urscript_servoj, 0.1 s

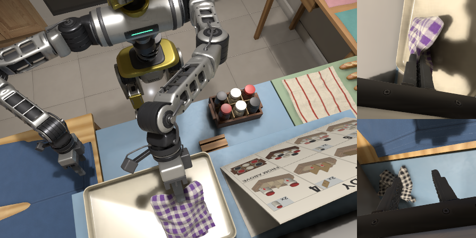R joints 100 79 -109 118 -106 66 -47, 432 -347 1003, 34 0 -94, -94 0 -34, 54. L joints 110 -7 -86 39 71 -78 -42, 660 -27 1271, 67 0 -74, -74 0 -67, 3. Torso joints 485. Base. Camera 713 -22 1849, -38 7 -92, 28 96 -4
servoj([1.7457, 1.3716, -1.9043, 2.0542, -1.8541, 1.1484, -0.8192]) # right
rq_move(130) # right
servoj([1.9233, -0.1216, -1.4984, 0.6863, 1.2330, -1.3567, -0.7352]) # left
rq_move(247) # left
set_torso([0.485])
set_base([0.000, 0.000, 0.0000])

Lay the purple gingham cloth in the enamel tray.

servoj([1.9238, -0.1260, -1.4879, 0.6785, 1.2509, -1.3868, -0.7473]) # left
rq_move(254) # left
